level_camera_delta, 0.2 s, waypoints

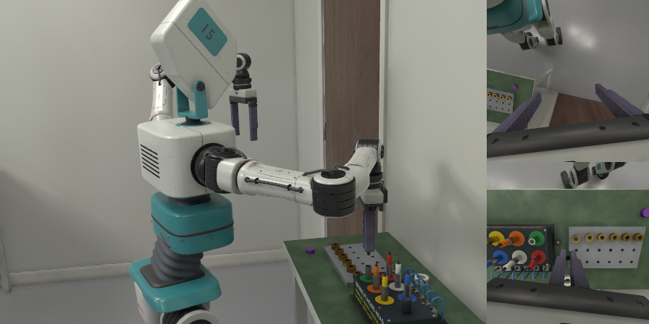R 306 533 1209, 0 100 1, 5 -1 100, 10. L -12 309 1732, 0 100 0, -46 0 89, 128. Base. Camera 652, -1 23 97, 100 5 0

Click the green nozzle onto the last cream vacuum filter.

R482478425499500501490 L500500500500500500500 B500500500
